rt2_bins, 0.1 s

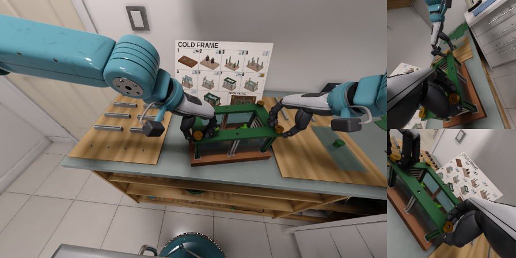R 465 -219 974, 0 0 -100, 91 41 0, 31, tips 14 24 125, 23 70 126, 6 71 125. L 416 16 973, 0 -1 -100, -48 88 -1, 31, tips 15 -24 124, 24 -71 126, 6 -71 125. Base. Head 6 49. Camera 190 8 1255, 66 7 -75, 10 -100 0

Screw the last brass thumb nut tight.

0 128 128 131 128 128 128 175 128 128 128 128 128 128 128 128 128 128 128 130 128 128 128 172 128 128 128 128 127 128 128 128 128 128 128 128 128 128
